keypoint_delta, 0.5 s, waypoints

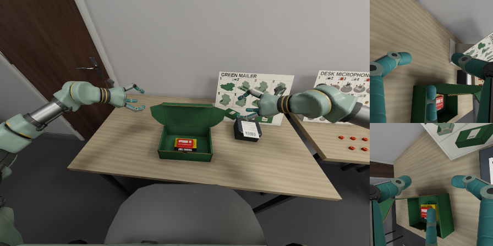R 262 350 441, -49 59 64, 29 80 -52, 70, tips 0 -43 146, 37 22 145, -37 21 145. L -230 365 525, 59 54 60, 37 -84 39, 70, tips 0 43 145, 37 -21 146, -37 -22 145. Base. Head 1 45. Camera 1375, 0 71 70, 100 0 0

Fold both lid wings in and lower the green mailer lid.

R503522541496478505502494516t500500500i500500500m500500500 L500500500502496502499504498t500500500i500500500m500500500 B500500500 E500500
